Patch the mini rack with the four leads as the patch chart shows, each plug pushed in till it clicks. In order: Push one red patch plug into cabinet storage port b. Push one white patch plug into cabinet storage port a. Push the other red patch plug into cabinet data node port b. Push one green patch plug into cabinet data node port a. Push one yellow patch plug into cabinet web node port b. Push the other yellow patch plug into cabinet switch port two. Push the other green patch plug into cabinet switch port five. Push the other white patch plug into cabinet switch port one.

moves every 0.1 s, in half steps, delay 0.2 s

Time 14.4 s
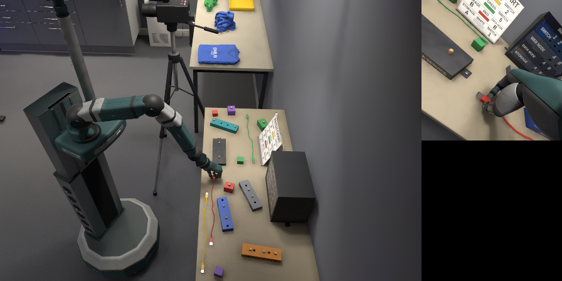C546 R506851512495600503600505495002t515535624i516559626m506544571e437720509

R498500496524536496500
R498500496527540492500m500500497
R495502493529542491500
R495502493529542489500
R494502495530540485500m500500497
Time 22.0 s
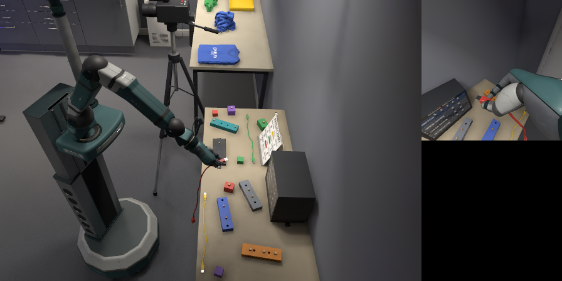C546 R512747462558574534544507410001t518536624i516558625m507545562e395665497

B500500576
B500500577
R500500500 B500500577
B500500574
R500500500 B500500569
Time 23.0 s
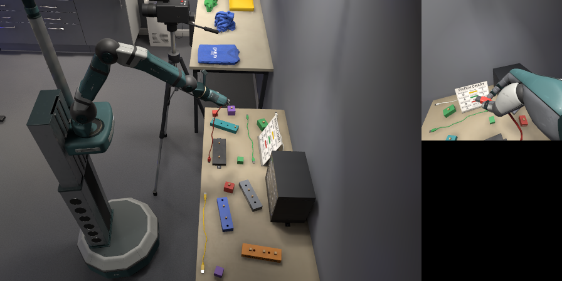C546 R516747554533574558582507444001t517536624i516558625m507545562e398665526

R500500498
R500500496 B505500502
B515500500
B527500502
R508504503 B537500504
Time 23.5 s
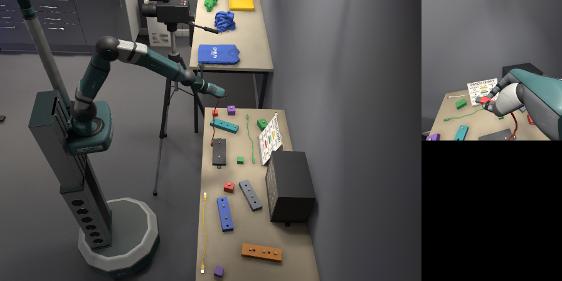C546 R516747563531574560585507448001t514536624i516558625m507545562e400665529

B546500505
B553500506
Rt506530486 B559500507
B564501508
B567501508
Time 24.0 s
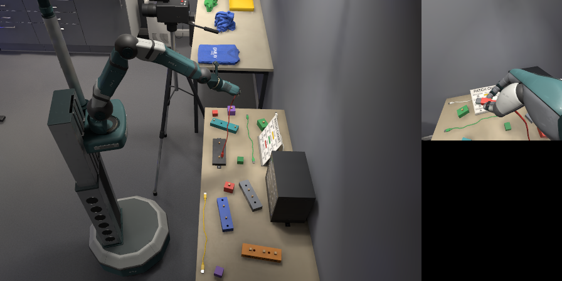C546 R540747572530574560586507449000t513536624i516558625m507545562e424665536

B568501507
B567500506
B564500506
B559500507
B553501507
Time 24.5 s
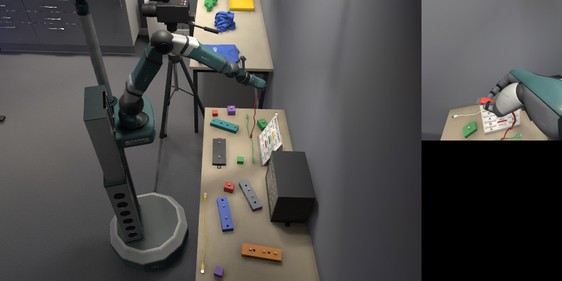C546 R571747584528574561587507451001t513536624i516558625m507545562e459665546

B546500506
B537500503
Rt507530486 B526500502
B516500502
hold
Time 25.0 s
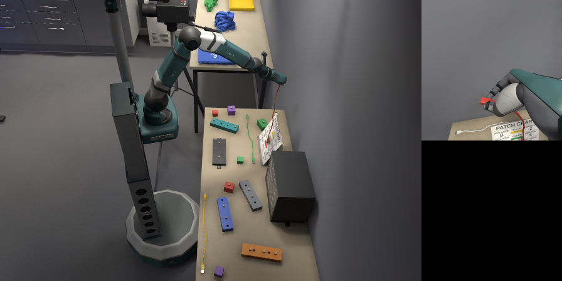C546 R596748595526574562588507453001t514536624i516558625m507545562e480665553

hold
B500500500
B503500500
B504500500
B505500501
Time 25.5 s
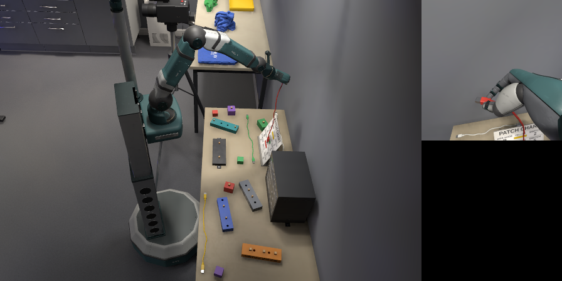C546 R596747596527574562588507453001t515536624i516558625m507545562e482665554

B506500501
B507500501
B507500501
B508500501
B509500501
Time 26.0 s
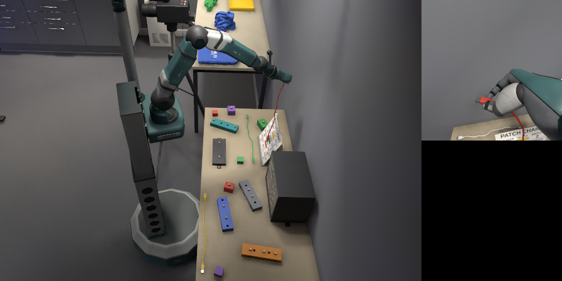C546 R600747597526574562588507454001t515536624i516558625m507545562e485665555

B509500501
B510500501
B510500501
B511500501
B511500501
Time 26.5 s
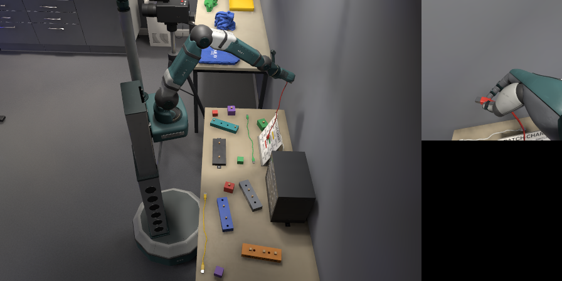C546 R604747599526574562589507454001t515536624i516558625m507545562e490665556

B511500501
B510500501
B510500501
B511500501
B511500501
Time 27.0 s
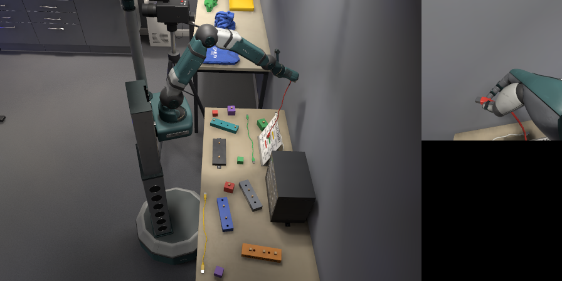C546 R609747601526574562589507454001t515536624i516558625m507545562e496665558

B510500501
B509500501
B508500501
B507500501
B507500501
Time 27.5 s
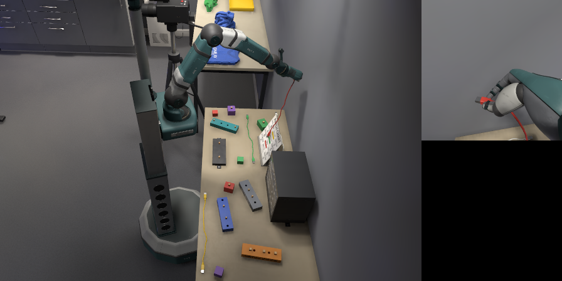C546 R614747604526574562589507455001t516536624i516558625m507545562e501665560

B507500501
B506500501
B504500501
B503500500
hold
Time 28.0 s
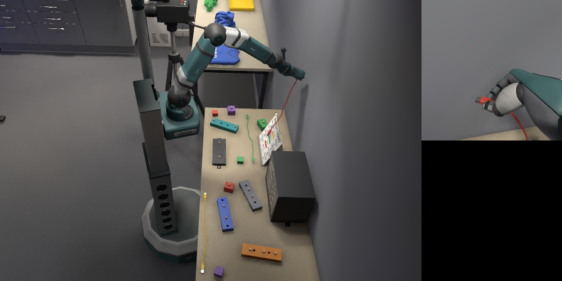C546 R617747605525574562589507455001t516536624i516558625m507545562e504665561

hold
B501500500
hold
B502500500
B503500500
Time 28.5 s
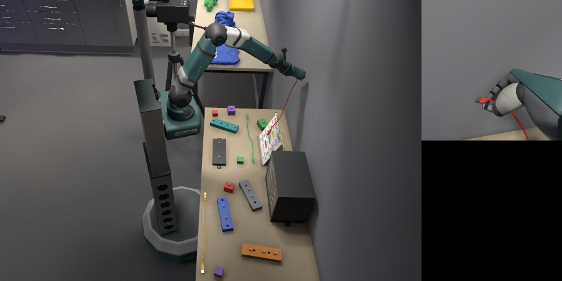C546 R618747605525574562589507455001t516536624i516558625m507545562e504665561

B504500501
B504500501
B505500501
B505500500
B505500500
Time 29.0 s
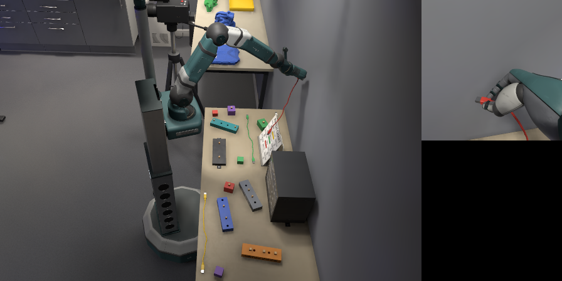C546 R619747606525574562589507455001t516536624i516558625m507545562e506665562

B504500501
B504500501
B504500501
hold
B502500500
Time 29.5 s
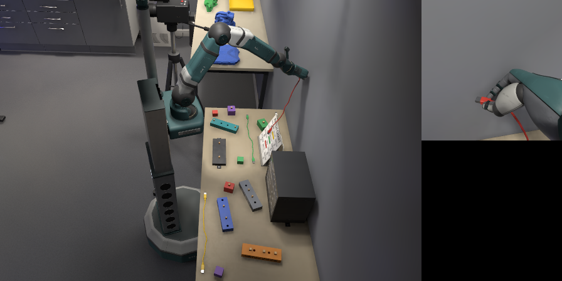C546 R622747607525574562589507455001t516536624i516558625m507545562e508665563

hold
hold
hold
R502500500500500500500
hold
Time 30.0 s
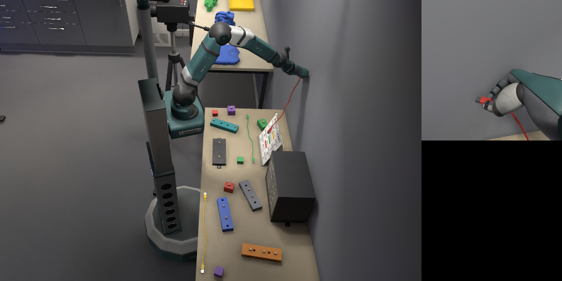C546 R622747607526574562589507455001t516535624i516558625m507545562e509665563

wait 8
R502500498
hold
hold
R502500502
hold
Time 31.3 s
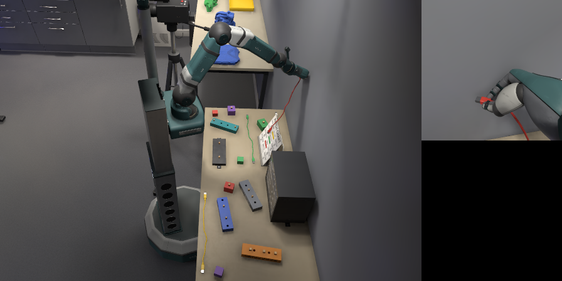C546 R622747607526574562589507455001t516535624i516558625m507545562e509665563

R492500501
R470496503500498500500
R442492499
R419486488502500502500
R410484476502502504500
R413482460501506506500
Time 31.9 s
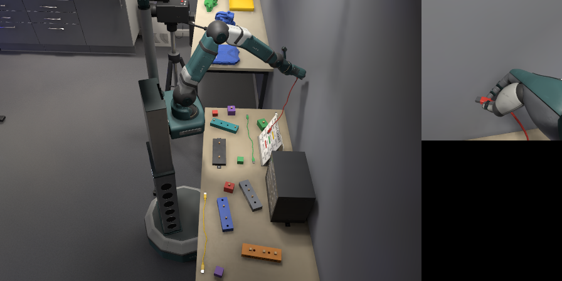C546 R611746606525574563589507456001t516536624i516558625m507545562e500660560

R420482448503510508500
R428480437505514511500
R434476428505518513500
R443474420505522513500
R449476417507524513500
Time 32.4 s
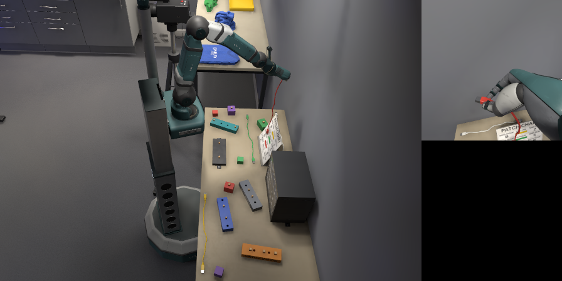C546 R592741593526573563585514449001t516536624i516558625m507545562e478654553

R454478413507528513500
R458478410507528513500
R461480406505530513500
R465484402503530512500
R469490401503530512500
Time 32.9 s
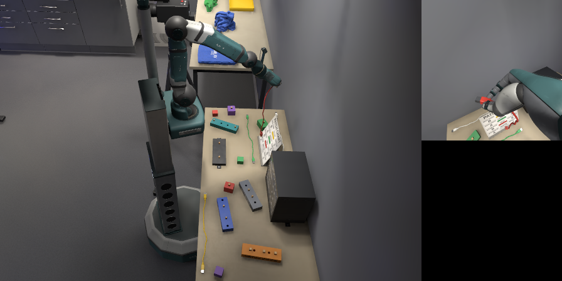C546 R578734569534572560566527430001t516536624i516558625m507545562e459653549

R473494399501530512500
R478498395501528510500
R482504396499528510500
R484508394499526510500
R486510394497524510500
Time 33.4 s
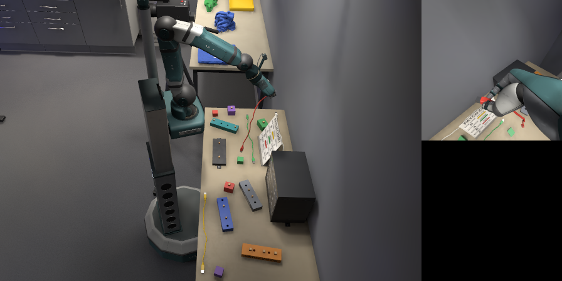C546 R572733546542574553545534417001t516536624i516558625m507545562e453654552

R484512394497524510500
R480514394497524510500
R476514395497522508500
R471516397497522508500
R465516396499522508500
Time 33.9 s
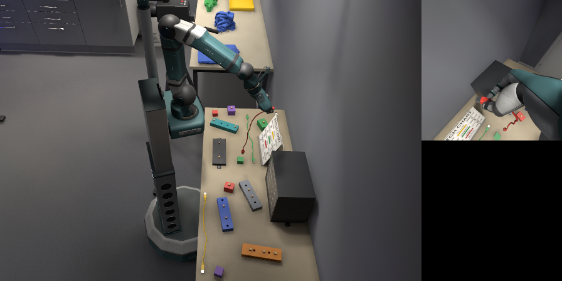C546 R568737520546578543524536410001t516536624i516558625m507545562e458654554

R461516398499522508500
R457516402499520508500
R453516401499520508500
R449518405499520508500
R444518406499520506500
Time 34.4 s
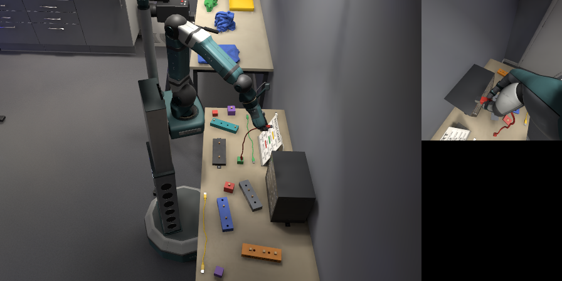C546 R559741495547581534504537407001t516536624i516558625m507545562e465653552

R440516410499520506500
R440516416499518506500
R443514426499516506500
R449512439499512506500
R460508456500510504500
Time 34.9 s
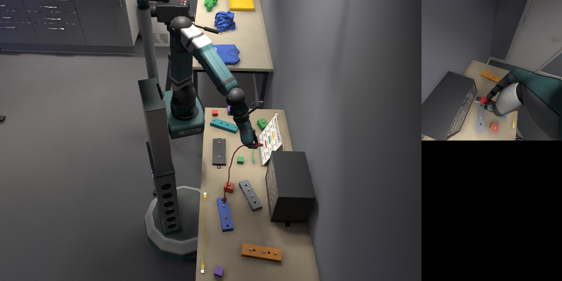C546 R544746472548584525485537408001t516536624i516558625m507545562e470653547

R471506471
R483504484500504502500
hold
hold
hold
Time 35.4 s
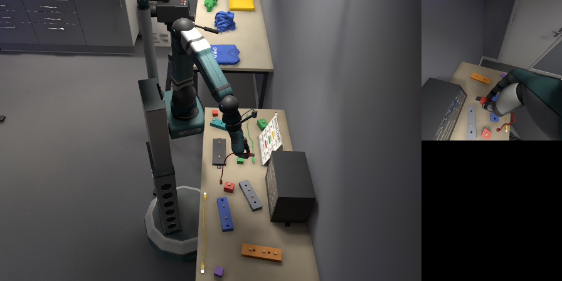C546 R538747465547585523479537409001t516536624i516558625m507545562e471653545

hold
hold
B501500500
B510500497
B525500491
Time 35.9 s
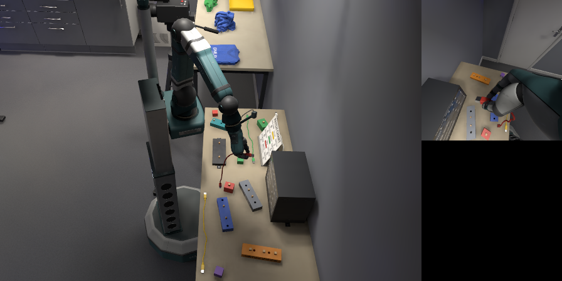C546 R538747465547585523479536409001t516536624i516558625m507545562e471653545

B539499485
B548499481
B548499483
B540500487
B525500491
